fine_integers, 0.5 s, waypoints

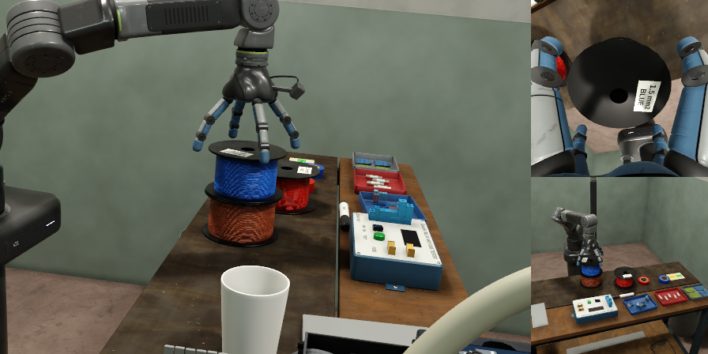R 580 60 175, 2 1 -100, -85 -52 -3, 150, tips 0 -96 141, 96 0 141, 0 96 141, -96 0 141. Camera 831 -1053 441, -18 95 -27, 97 21 9
58027,5978,17483,-27186,15244,-216,15010,0,-9615,14088,9618,12,14096,6,9581,14105,-9644,18,14084

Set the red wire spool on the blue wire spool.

52991,7513,20697,-22145,15129,-4121,15010,0,-9684,14007,9628,18,14087,15,9591,14096,-9730,47,14013
